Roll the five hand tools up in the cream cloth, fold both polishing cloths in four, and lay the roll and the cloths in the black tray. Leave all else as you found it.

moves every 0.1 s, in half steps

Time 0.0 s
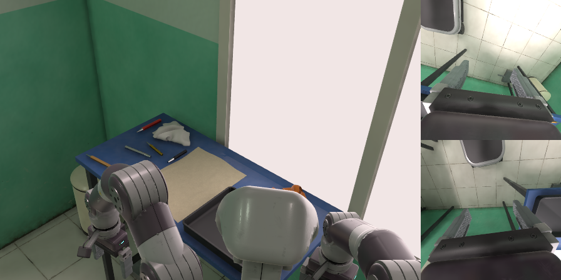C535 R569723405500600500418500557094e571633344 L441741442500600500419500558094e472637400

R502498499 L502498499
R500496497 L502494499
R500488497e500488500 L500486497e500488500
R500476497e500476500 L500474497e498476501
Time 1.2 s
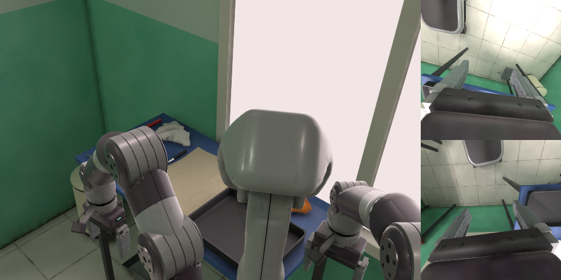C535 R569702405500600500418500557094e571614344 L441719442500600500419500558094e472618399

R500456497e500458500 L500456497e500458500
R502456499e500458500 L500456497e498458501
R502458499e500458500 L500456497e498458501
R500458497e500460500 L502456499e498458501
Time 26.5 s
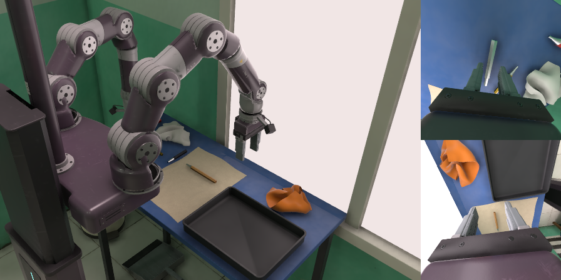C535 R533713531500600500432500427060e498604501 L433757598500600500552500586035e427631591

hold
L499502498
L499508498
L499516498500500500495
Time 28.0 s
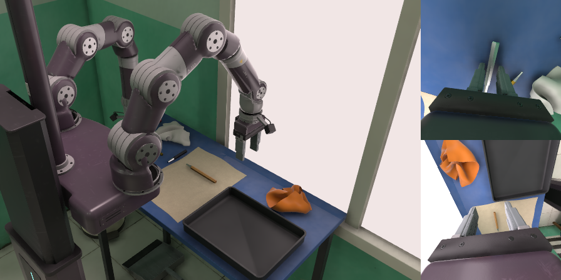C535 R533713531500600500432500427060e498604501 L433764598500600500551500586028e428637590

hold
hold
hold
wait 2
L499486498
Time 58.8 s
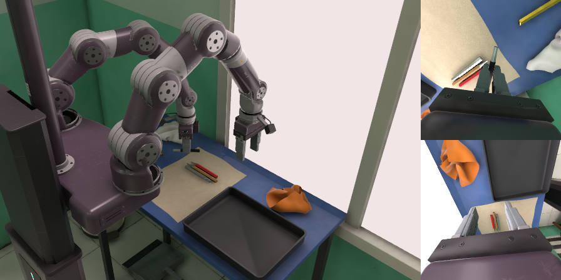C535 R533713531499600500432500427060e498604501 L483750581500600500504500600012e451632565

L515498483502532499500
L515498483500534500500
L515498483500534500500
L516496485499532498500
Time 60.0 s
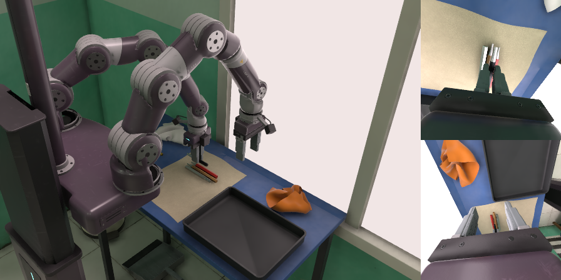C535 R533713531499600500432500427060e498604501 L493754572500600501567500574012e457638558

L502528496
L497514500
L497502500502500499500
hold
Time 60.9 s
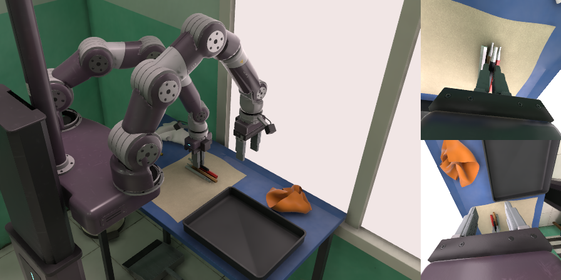C535 R533713531499600500432500427060e498604501 L493758571500600500568500573012e458642558

L497502500
L497502500
L497504500
L497504500
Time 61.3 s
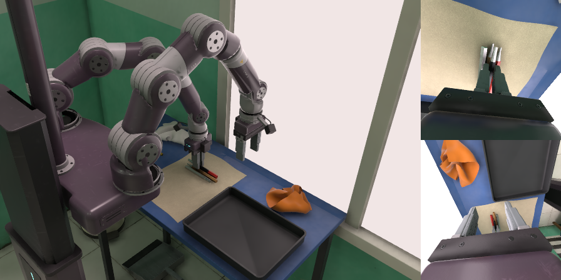C535 R533713531499600500432500427060e498604501 L493760571500600500568500573012e458643559

L498504501
L498504501
L497502500
L497502500
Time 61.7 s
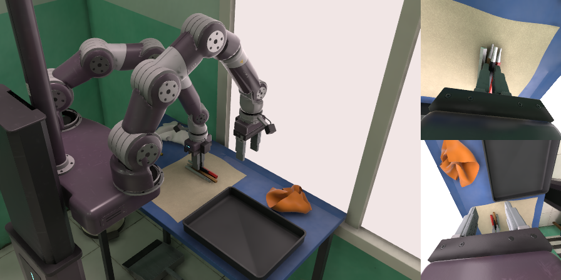C535 R533713531499600500432500427060e498604501 L493761571500600500568500573012e458644559

L497504500
L497498500
hold
hold
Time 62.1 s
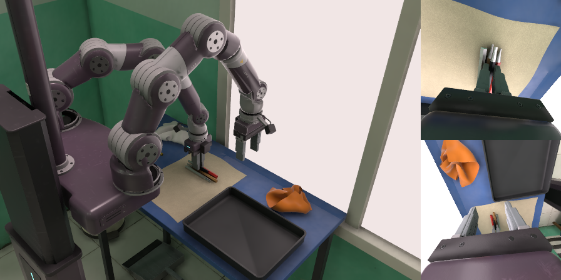C535 R533713531499600500432500427060e498604501 L493761571500600500568500573012e458644559

hold
hold
hold
L499498498498502501506
L499498498498502501510
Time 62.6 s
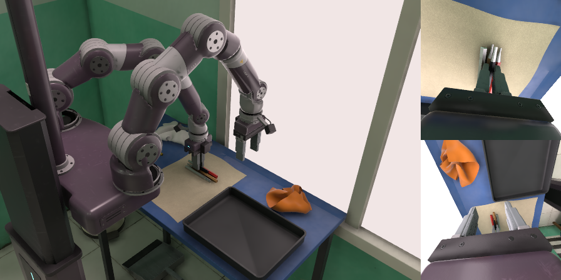C535 R533713531499600500432500427060e498604501 L493761571499600500569500573022e458644559

L497498500500500500508
hold
hold
hold
hold
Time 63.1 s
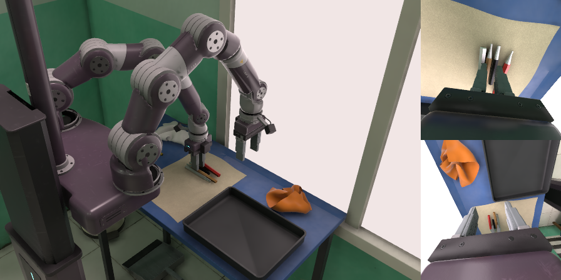C535 R533713531499600500432500427060e498604501 L493761571500600500569500573020e458644559

L497484500
L496468501499500498504
L489448509
L474440518
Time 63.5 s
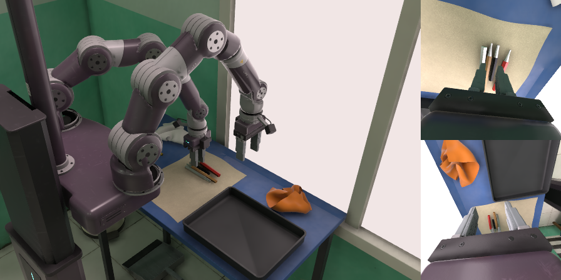C535 R533713531499600500432500427060e498604501 L493756571500600500569500573024e457638559

L450456534500502500500
L430480547500506500500
L422494553501506502500
L421498554500506503503
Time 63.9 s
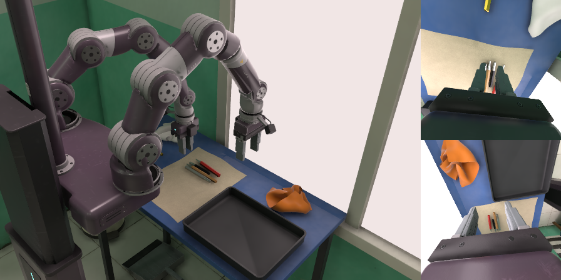C535 R533713531499600500432500427060e498604501 L482748580501600499570500571024e449630566

L421500554501506502500
L419500553501506502500
L421498554501506502500
L422502553500506500500
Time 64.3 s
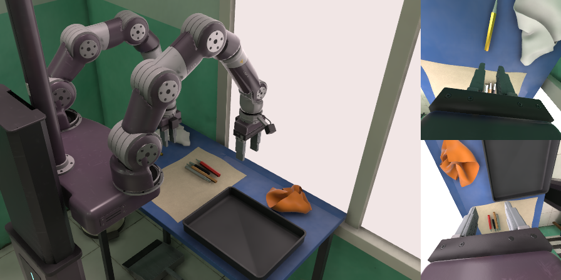C535 R533713531499600500432500427060e498604501 L463748593500600499574500568027e440627575

L432520546500506500500
L447538533501504502500
L472540519
L489532506
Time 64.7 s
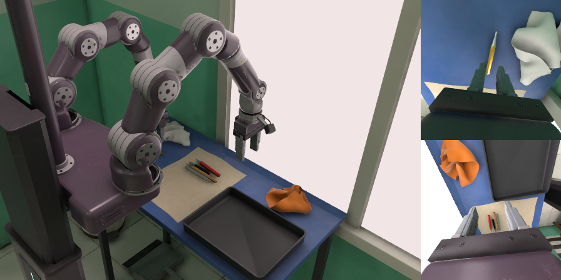C535 R533713531500600500432500427060e498604501 L452755601500600499576501565027e435632583

L497518500
hold
hold
hold
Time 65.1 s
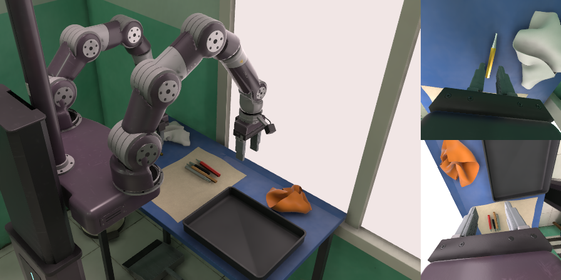C535 R533713531500600500432500427060e498604501 L452757601500600499576500565027e435634584

L497504502
L495512504500500500497
L492520506
L489526509
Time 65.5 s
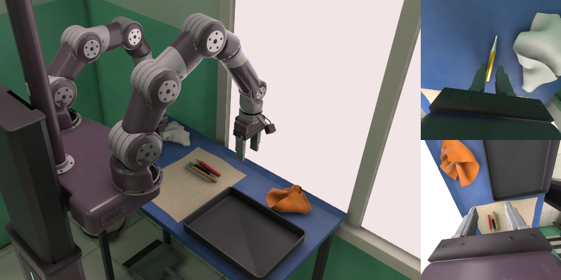C535 R533713531499600500432500427060e498604501 L451760602500600499576501565024e435637585

L491522507503500500500
L494514505
L496506501
hold
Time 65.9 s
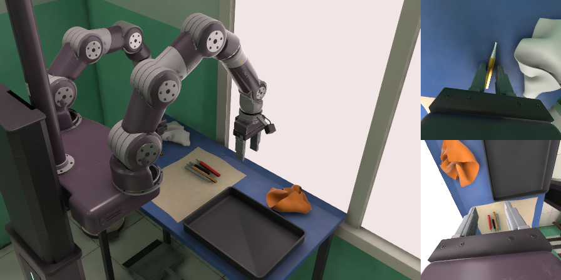C535 R533713531500600500432500427060e498604501 L450764603500600500576500565024e435640586

hold
hold
L499498498500500500476
hold
hold
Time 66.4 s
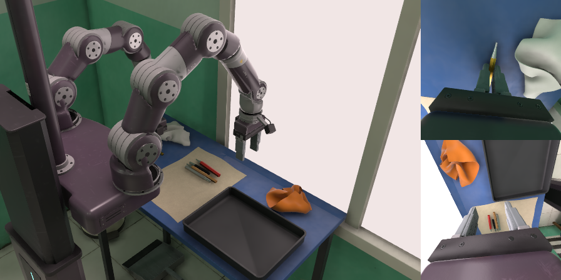C535 R533713531500600500432500427060e498604501 L450764603500600500576500565012e435640586

hold
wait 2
L499486498
L500468497
L506444495499502498500
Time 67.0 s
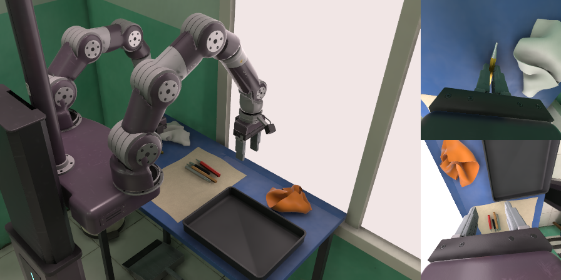C535 R533713531499600500432500427060e498604501 L450761603500600501576500565011e435637586

L516430488
L539446472500498500500
L562470456498494501500
L576486448497494500500
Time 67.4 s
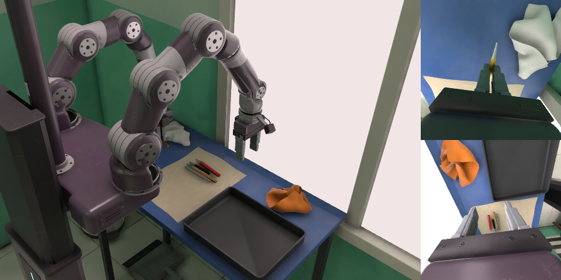C535 R533713531500600500432500427060e498604501 L458750597500600500575500566011e438629579

L579494446499496498500
L579498446499496498500
L578498447499494498500
L578498447
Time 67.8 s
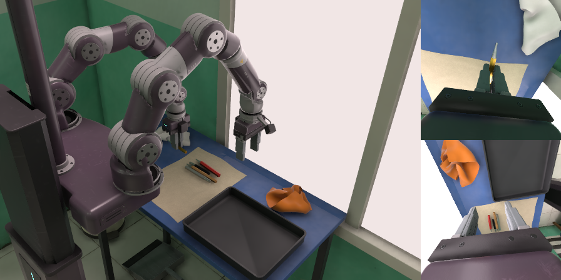C535 R533713531500600500432500427060e498604501 L473750587500600500573500569011e447630569

L579498446500496497500
L579498446499494498500
L578500447499494498500
L567514453499496498500
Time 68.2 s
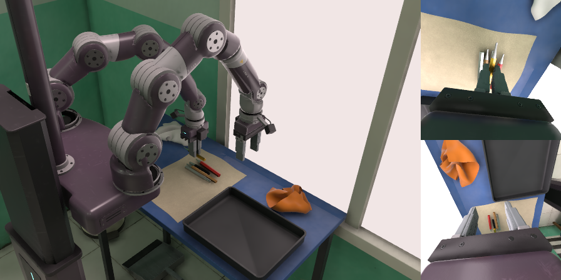C535 R533713531500600500432500427060e498604501 L492750574499600500569500572011e455635560

L556528461
L533532477500498497500
L509530493
L499516498
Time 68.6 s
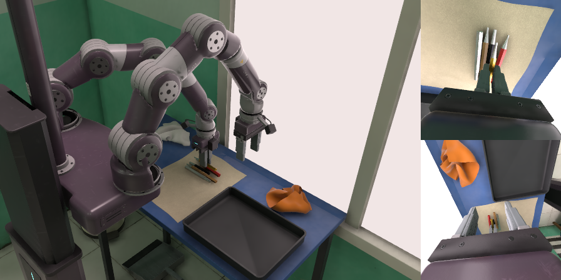C535 R533713531499600500432500427060e498604501 L500756569500600500569500573011e460643556

L497504500
hold
hold
hold
L498500501
